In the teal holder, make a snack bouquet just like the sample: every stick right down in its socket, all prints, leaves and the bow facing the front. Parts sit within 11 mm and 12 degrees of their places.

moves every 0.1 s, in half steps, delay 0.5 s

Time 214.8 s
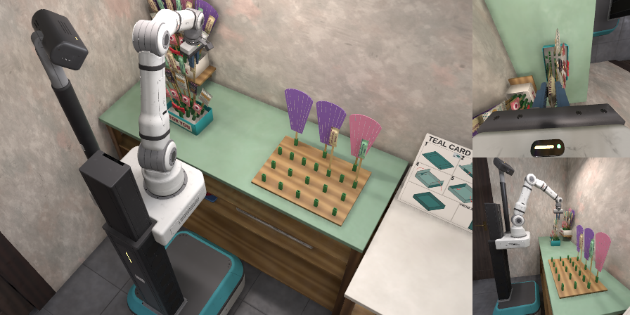C551 R438804628489599509439500421016e422705542

R500510500
R498512499
R497512501
R499512502
R499510502
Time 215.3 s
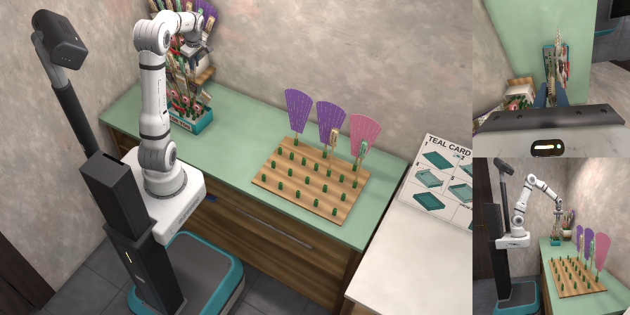C551 R437807629489599509439501421016e423705543

R500510500
R498510499
R499508502
R499506502
R499506502
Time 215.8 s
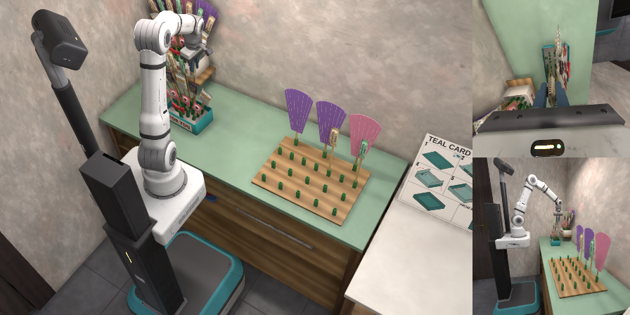C551 R437810629489599509439501421016e423706545

R500506500
R500508500
R500500500
hold
hold
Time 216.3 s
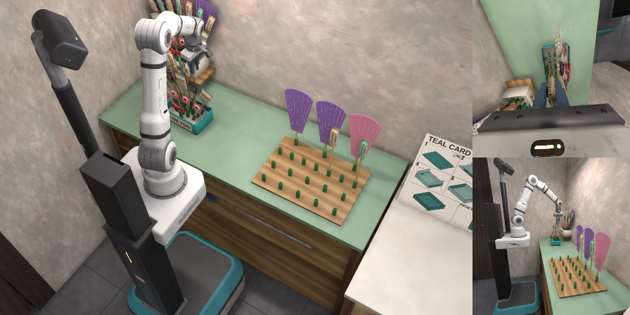C551 R437812629489599509439501421016e423707546

hold
hold
hold
R500500500500500500515
hold
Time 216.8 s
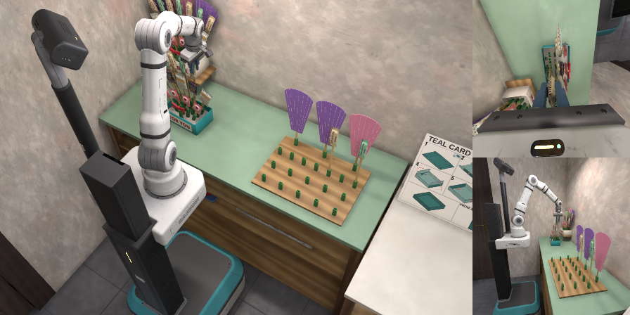C551 R437812629489599509439501421016e423707546

hold
hold
hold
hold
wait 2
R501484498
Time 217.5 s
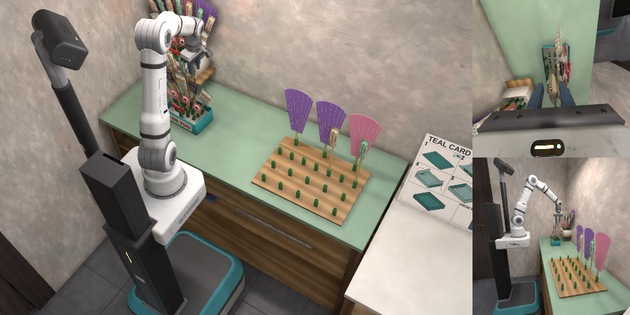C551 R437812629489599509439501421031e423707546

R504466498
R506450494
R507442492
R509448492
R515458490498500499506
R531470479
R550476466499498497500
R573484450498498496500
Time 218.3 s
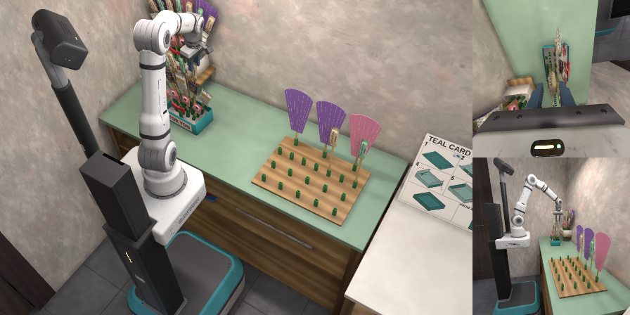C551 R437806629489599509439501421031e423705543

R586492439496500495500
R595500437496500495500
R596504435496498495500
R596506435496498495500
R596506435496498495500
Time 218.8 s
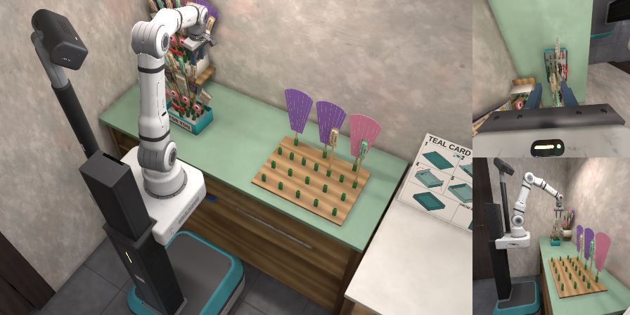C551 R444796624490599509439501421037e423703536

R596508435496500495500
R596508435497500494500
R596508435497498494500
R596506435496498495500
R597508436496498495500
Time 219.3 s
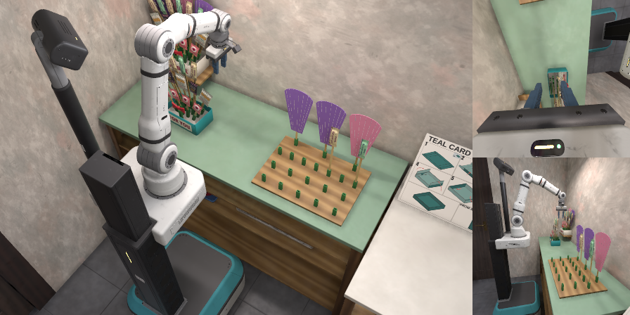C551 R468796608494600506440501420037e427702530

R597508436496500495500
R597508436497500494500
R596508435495498493500
R597506436
R597508436496498495500
